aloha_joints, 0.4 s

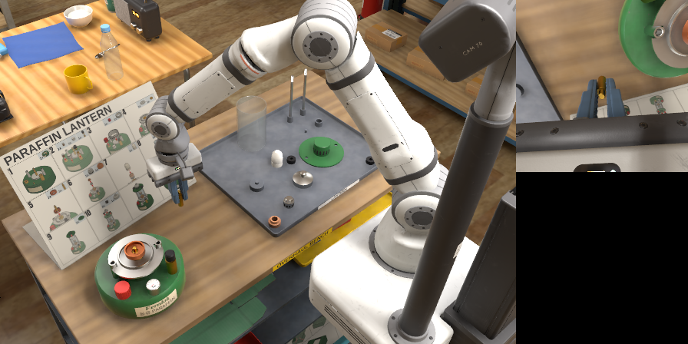R joints -39 28 105 0 47 46, 462 322 174, -1 -1 -100, 13 99 -1, 10. Torso joints 559. Base. Camera -320 721 1074, 56 -45 -69, -63 -78 0
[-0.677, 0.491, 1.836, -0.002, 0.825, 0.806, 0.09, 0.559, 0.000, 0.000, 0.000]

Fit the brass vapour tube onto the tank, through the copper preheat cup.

[-0.840, 0.581, 1.645, 0.001, 0.927, 0.976, 0.00, 0.559, 0.000, 0.000, 0.000]
